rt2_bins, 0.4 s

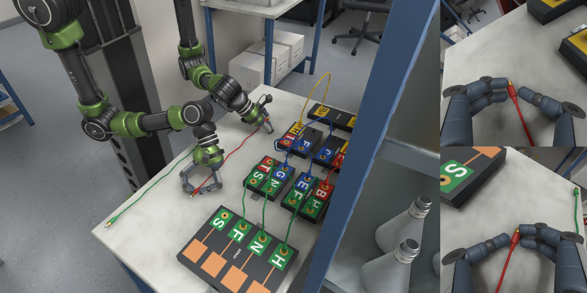R 462 -219 7, 8 -72 -68, -85 -41 33, 13, tips 0 -14 128, 12 16 131, -12 16 131. L 463 186 7, 9 72 -69, 84 -42 -33, 14, tips 0 15 128, 12 -16 131, -12 -16 130. Base. Camera 878 -567 689, -48 55 -69, 79 61 -7

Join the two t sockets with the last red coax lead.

0 128 128 128 128 128 128 251 128 137 127 128 122 128 128 123 128 128 128 128 128 128 128 251 128 120 127 128 135 127 128 133 128 128 128 128
